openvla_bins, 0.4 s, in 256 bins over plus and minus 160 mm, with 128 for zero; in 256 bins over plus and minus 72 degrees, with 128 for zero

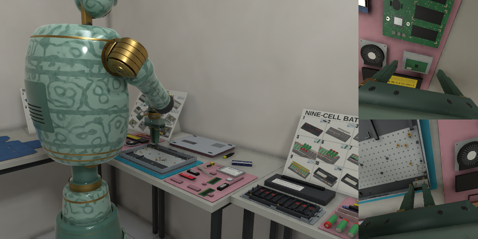R -125 108 1561, 0 97 22, -71 -16 68, 21. L -348 71 1709, -1 97 23, -71 -17 68, 101. Base. Camera 506, 1 -97 -22

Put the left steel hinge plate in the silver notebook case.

127 134 129 128 128 129 0 128 128 128 128 128 128 235 128 128 128
